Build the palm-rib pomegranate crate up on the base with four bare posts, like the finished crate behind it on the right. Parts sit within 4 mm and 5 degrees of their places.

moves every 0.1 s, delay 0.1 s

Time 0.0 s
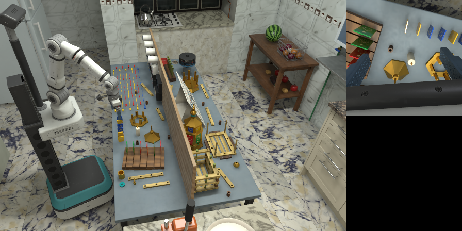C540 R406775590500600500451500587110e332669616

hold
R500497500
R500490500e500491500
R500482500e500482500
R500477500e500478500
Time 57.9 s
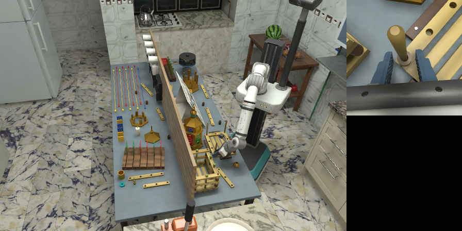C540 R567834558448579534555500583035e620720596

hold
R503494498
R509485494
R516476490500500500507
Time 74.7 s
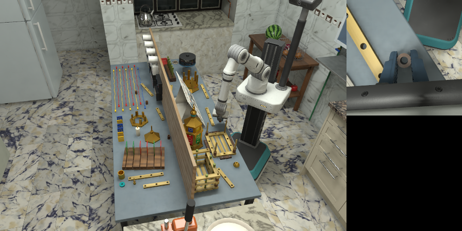C540 R587829642513589543596500471019e598688633

R503451471500475500500
R506455463500471500500
R507460459501471500500
R507468461501473500500
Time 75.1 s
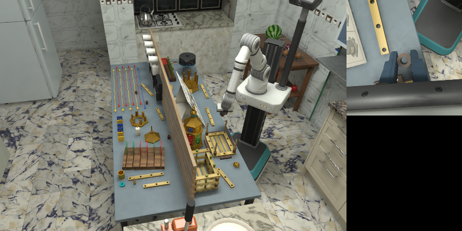C540 R588808631498590544600500505019e615673636

R506476466501477500500
R504488474501483500500
R503499482500488500500
R502508490500493500500
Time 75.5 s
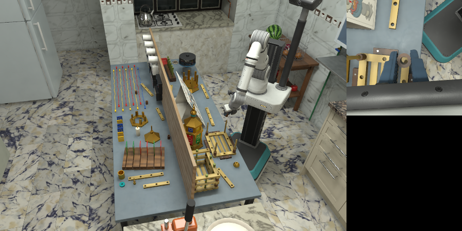C540 R591798615482589542592500540019e627668634

R501511496500497500500
R500508499
hold
hold
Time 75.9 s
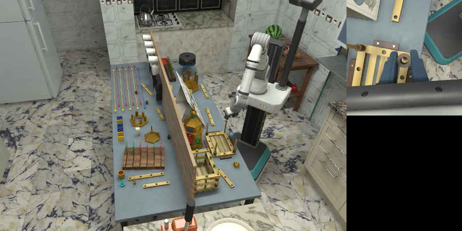C540 R592801613480589541590500544019e627670632

hold
R500501501
R500503501
R500505502
R500506501499499500500
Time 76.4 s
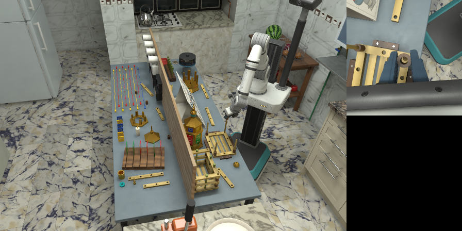C540 R592802614480589541590500544019e627671631

R500506501
R500505501
R500505500
R500506500
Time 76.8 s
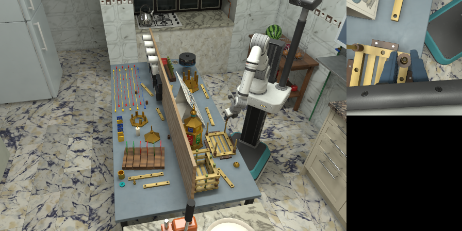C540 R592804614480589540589500545019e626672630

R500506500
hold
R500501500
hold
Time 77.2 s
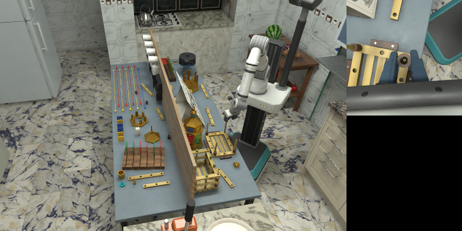C540 R592807614480589540589500545019e625673629

hold
R500501500
R500509500
R500519500
R500527500
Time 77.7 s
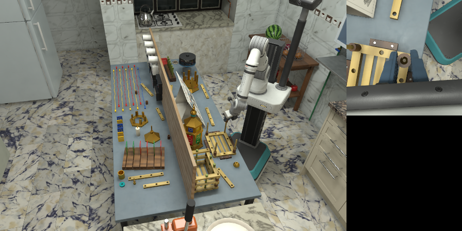C540 R592809614480589540590500545019e624674628

R500529500
R500530501
R500530501
R500530500
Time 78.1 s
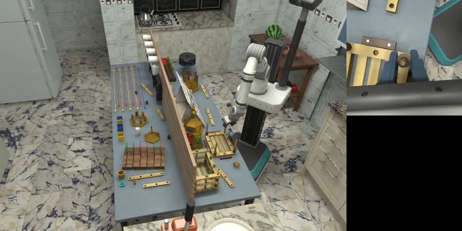C540 R591822614480589540589500545019e620682620

R501528500
R501522500
R500516500500500500500
R500508501
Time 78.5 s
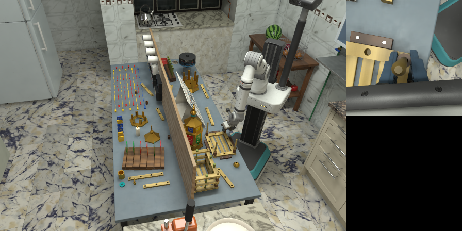C540 R592834614480589540590500545019e616693613

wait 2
R500500500
hold
R500500500500500500516
hold
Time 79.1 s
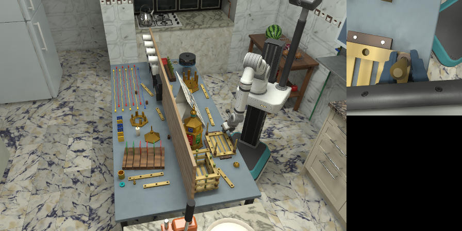C540 R592834614480589540590500545019e616693613

hold
hold
hold
hold
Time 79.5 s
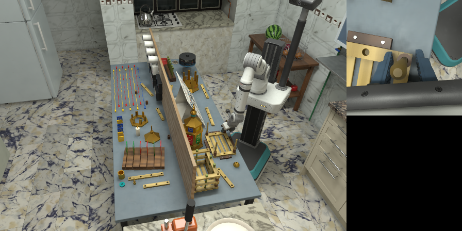C540 R592834614480589540590500545035e616693613

R501494497
R504483492
R506472488500500500511
R508465485
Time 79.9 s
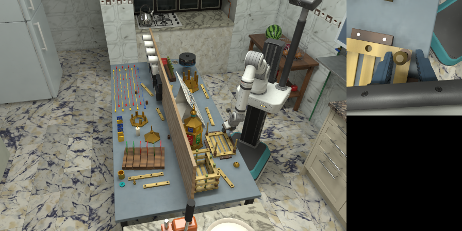C540 R593830612480589540590500545035e617691614

R507458485499502500500
R504451488499503500500
R499453499498504499500
R494462511497505498500
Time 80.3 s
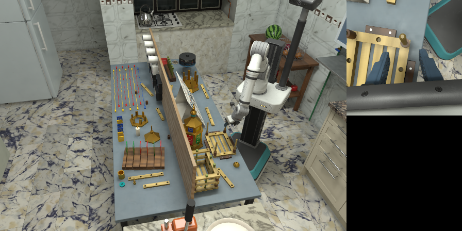C540 R595808607481590539591501541046e626675625

R488475526497506498500
R482488541497507499500
R478500551497508499500
R475510557497508499500
